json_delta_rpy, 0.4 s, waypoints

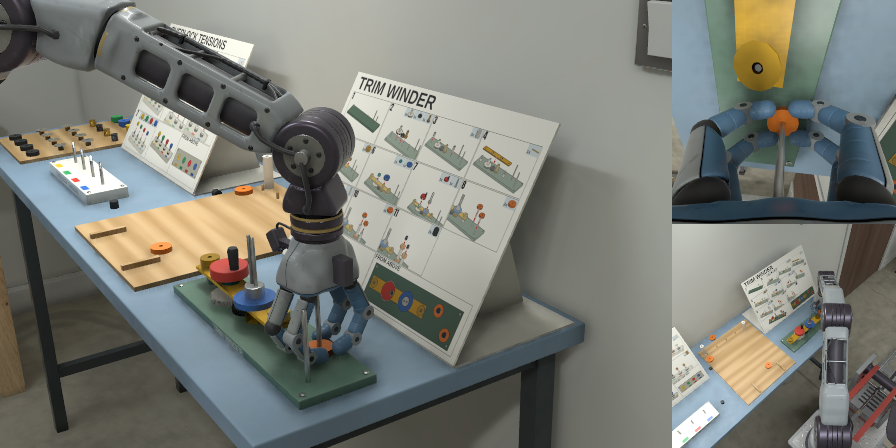R -201 -473 831, 0 2 -100, 17 -98 -2, 12, tips 19 -15 131, 18 12 130, -18 13 130, -18 -14 130. Base. Camera -1006 -37 1335, 81 -47 -35, -51 -86 -4

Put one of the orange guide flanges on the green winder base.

{"arm": {"position": {"x": 0.1, "y": 0.1, "z": 0.0}, "rotation": {"roll": 0.0, "pitch": 0.0, "yaw": -0.5}, "grip": 0.08, "thumb": {"thumb_x": 0.0, "thumb_y": -0.5, "thumb_z": 0.5}}, "base": {"forward": 0.0, "left": 0.1, "turn_left": 0.0}}
